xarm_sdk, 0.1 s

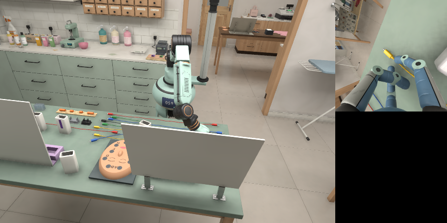R 564 250 36, 6 64 -77, -6 -77 -64, 26, tips 0 29 102, 15 8 146, -15 9 146. Base. Camera 1378 95 755, -84 -8 -54, -12 99 4
arm.set_servo_cartesian([564.2, 250.4, 36.4, -140.2, -0.2, -4.8])
arm.set_gripper_position(156)
arm.move_thumb(0.0, 28.5, 102.2)
arm.move_index(14.8, 8.4, 146.3)
arm.move_middle(-15.4, 8.9, 146.4)
base.move(0.0, 0.0, 0.0)

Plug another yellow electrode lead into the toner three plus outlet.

arm.set_servo_cartesian([564.2, 253.5, 33.5, -140.2, -0.2, -4.8])
arm.move_index(14.7, 8.3, 146.3)
